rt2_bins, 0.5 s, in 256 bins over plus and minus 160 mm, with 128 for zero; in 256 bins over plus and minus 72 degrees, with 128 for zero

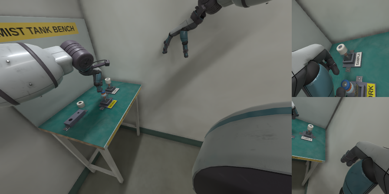R 517 -658 1104, 0 0 -100, 100 0 0, 119, tips 21 -14 152, 30 130 154, 6 130 155. L 775 -265 929, 1 -1 -100, -87 50 -1, 21, tips 24 -29 133, 25 -87 135, 9 -54 93. Base. Camera 232 -65 1251, 52 -60 -61, -75 -66 0

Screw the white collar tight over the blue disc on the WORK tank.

0 128 128 128 128 128 128 0 128 128 128 128 128 128 128 128 128 127 129 136 129 129 128 209 128 129 129 128 126 130 128 128 130 128 128 128
